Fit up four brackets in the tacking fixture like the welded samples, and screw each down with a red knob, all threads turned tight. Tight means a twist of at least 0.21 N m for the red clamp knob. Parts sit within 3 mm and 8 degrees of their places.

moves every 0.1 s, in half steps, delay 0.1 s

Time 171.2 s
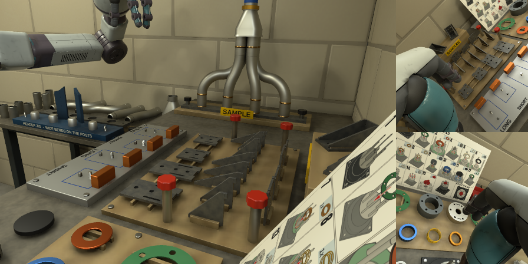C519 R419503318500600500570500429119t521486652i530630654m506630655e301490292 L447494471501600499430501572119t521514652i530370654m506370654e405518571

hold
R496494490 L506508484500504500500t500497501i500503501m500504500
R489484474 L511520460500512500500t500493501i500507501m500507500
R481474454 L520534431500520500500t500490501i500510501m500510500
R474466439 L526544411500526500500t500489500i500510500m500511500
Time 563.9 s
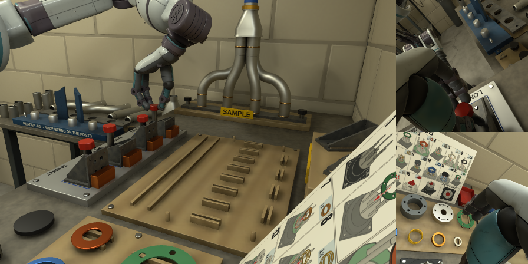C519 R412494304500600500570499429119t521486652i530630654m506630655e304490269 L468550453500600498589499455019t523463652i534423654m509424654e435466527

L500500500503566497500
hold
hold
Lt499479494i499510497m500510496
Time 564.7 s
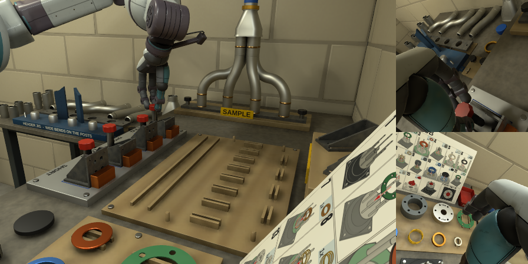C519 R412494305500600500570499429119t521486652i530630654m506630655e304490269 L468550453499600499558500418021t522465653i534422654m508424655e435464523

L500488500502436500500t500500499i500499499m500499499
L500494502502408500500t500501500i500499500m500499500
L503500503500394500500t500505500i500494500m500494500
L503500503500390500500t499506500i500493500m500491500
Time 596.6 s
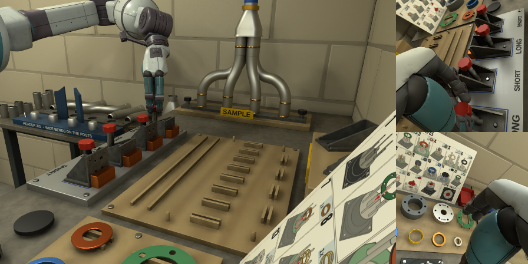C519 R412494305500600499570499429119t521486652i530630654m506630655e304490269 L468551454501600500485500599019t523462653i533423654m509423654e404482573

L501500496499582502500
L501500496499590502500
L501500496500600502500
L501500494500606502500t500475492
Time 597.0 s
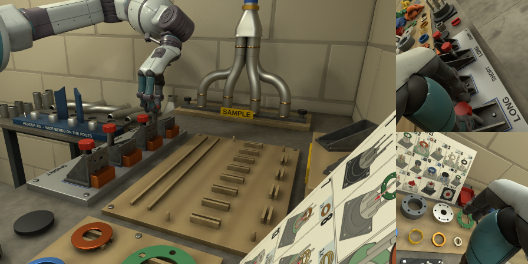C519 R412494305500600499570499429119t521486652i530630654m506630655e304490269 L468551454501600499543500590019t523462653i533422654m509422654e413478564

L501500494500612502500
L499500494500614502500
L499500494502614501500
L499500494502614501500e548468399
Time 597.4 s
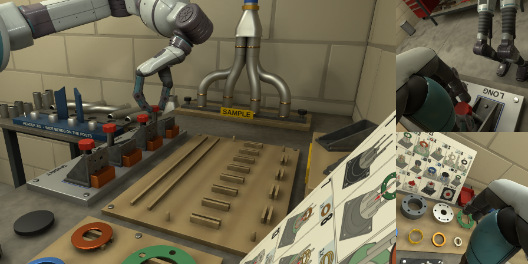C519 R412494305500600499570499429119t521486652i530630654m506630655e304490269 L468551454501600498594499535019t523462653i533422654m509423654e427473546

L497500495503594503500t498476492m500510496
L497500497503552503500e517478451
L498500499502518501500t492476491i499513496m500508496
hold
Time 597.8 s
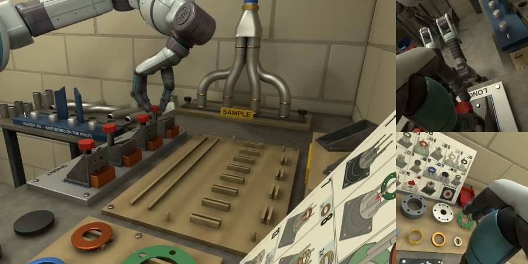C519 R412494304500600500570500429119t521486652i530630654m506630655e304490269 L468552453500600499599500484018t528461653i533420655m508424654e434468531

hold
L496496499t494487496i499507498m500504498
L496490499t500499500i499500500m500501500
L498474499t500501500i499499500m501500500
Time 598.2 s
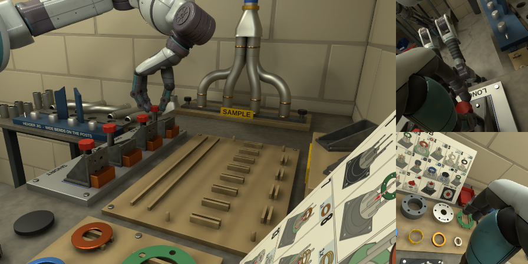C519 R412494304500600500570500429119t521486652i530630654m506630655e304490269 L468551453500600499599500483019t528461653i534421654m508424654e434467530

L498454499500498500500i499499500m500499500
L496434501500482500500t500500499i500499500
L493426504500464502500t498504500i500496500m500495500
L489432507500448502500t496508500i500493500m501492500
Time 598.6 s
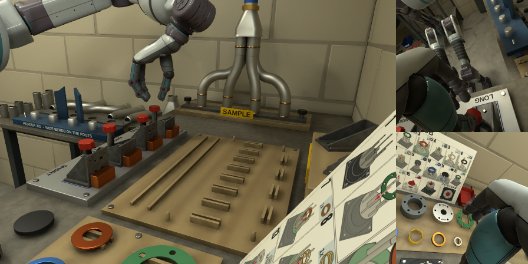C519 R412494304500600500570499429119t521486652i530630654m506630655e304490269 L468541453500600499600499491021t528463653i534419655m508423654e432465532

L487446507500438500500t495510500i500491500m501489500
L485456507500434500500t496511500i500489500m500489500
L483454508498434500500t497511500i500489500m500489500
L483454508498434500500t498511500i500489500m500489500
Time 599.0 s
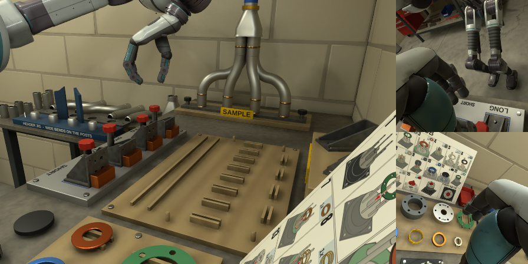C519 R412494305500600500571500429119t521486652i530630654m506630655e304490269 L465530454500600500594500533046t523474653i534407655m509410654e425463543

L485454507498434500500t499511500i500489500m500489500
L485454506500436500500t499511500i500489500m500489500
L485456506500436500500t500509500i500492500m500491500
L485456506498434500500t500506500i500497500
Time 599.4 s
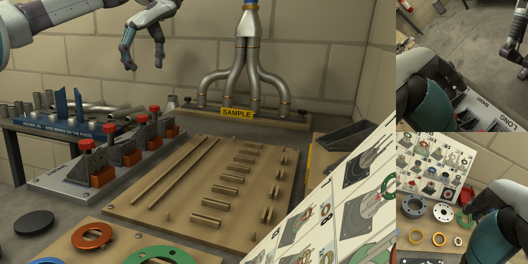C519 R412494305500600500571500429119t521486652i530630654m506630655e304490269 L462521456501600500569499572073t521488653i534393655m509396654e415465556

L485454507498434500500e446518560
L483454508498436500500
L483454508500438500500
L487462505500446500500
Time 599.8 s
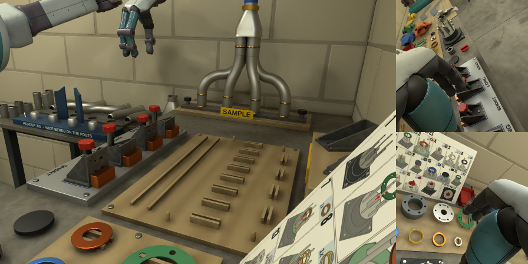C519 R412494305500600500571500429119t521486652i530630654m506630655e304490269 L459511457501600500530500595080t521492653i534392655m509392654e404468568

L491470504500458500500
L496486501498476500500
hold
L500500500500500500500
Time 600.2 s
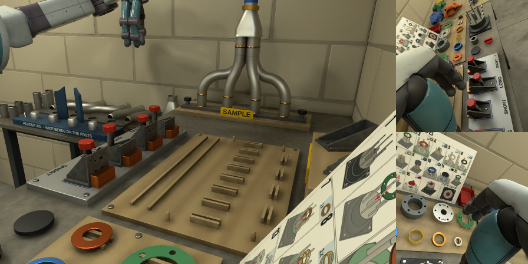C519 R412494305500600500570499429119t521486652i530630654m506630655e304490269 L457506458500600499505501600080t521492653i534392655m509392654e398472574

L500500500
hold
hold
hold
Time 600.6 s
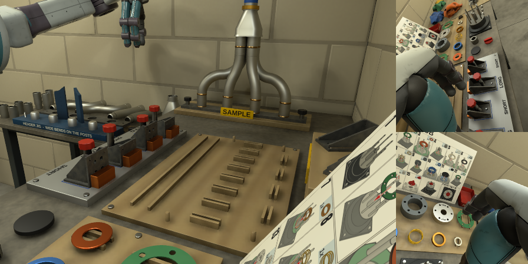C519 R412494305500600500570499429119t521486652i530630654m506630655e304490269 L457506458500600499505501600080t521492653i534392655m509392654e398472574

hold
hold
hold
hold
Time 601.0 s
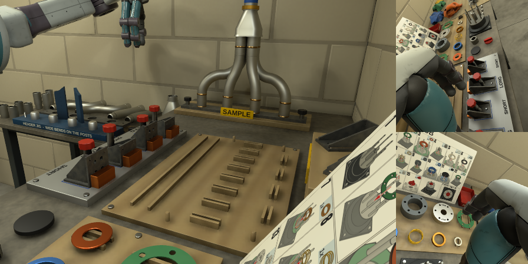C519 R412494305500600500571499429119t521486652i530630654m506630655e304490269 L457506458500600499505501600080t521492653i534392655m509392654e398472574

done
